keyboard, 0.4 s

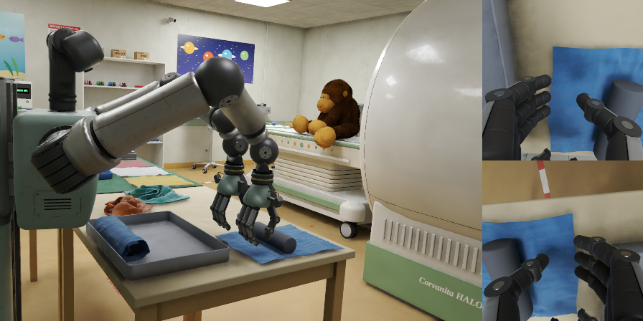R 67 368 1107, 0 100 0, -84 0 -54, 32, tips 0 -27 145, 23 23 146, 0 23 147, -23 22 146. L -11 368 1226, -1 100 0, 85 1 53, 32, tips 0 27 145, 23 -23 147, 0 -23 146, -23 -23 147. Base. Camera 1233, 1 15 99, 100 -5 0

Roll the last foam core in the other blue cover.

R> f14 w2 x2 L> d1 f15 w2 x3 thumb 0 -1 0 index 0 1 0 middle 0 2 0 ring 0 1 0
